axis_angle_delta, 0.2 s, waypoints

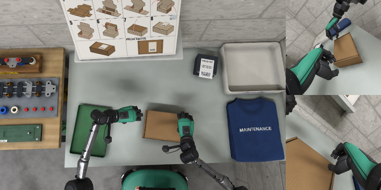R 585 -73 136, 34 0 -94, 94 2 34, 26, tips 15 26 124, 21 67 125, 4 67 125, -13 68 122, -27 71 110. L 581 164 162, 2 -18 -98, -19 96 -18, 30, tips 15 -25 124, 21 -69 126, 4 -70 125, -12 -70 121, -27 -72 109. Base. Camera 494 112 1211, 20 1 -98, 3 -100 0

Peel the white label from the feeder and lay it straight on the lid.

right position: 4.5 -2.3 -0.1; rotation: -0.03 -0.99 -0.12 8.6; gripper: 2.1; thumb: 0.0 0.2 0.0; index: 0.0 -0.2 0.0; middle: 0.0 -0.1 0.0; ring: 0.0 0.0 0.0; little: 0.0 -0.2 0.0
left position: 0.5 -1.2 -0.6; rotation: 0.30 -0.01 -0.95 6.8; gripper: 3.0; thumb: 0.0 0.0 0.0; index: 0.0 0.1 0.0; middle: 0.0 -0.1 0.0; ring: 0.0 0.0 0.0; little: 0.0 0.0 0.0
base: 0.0 0.0 0.0
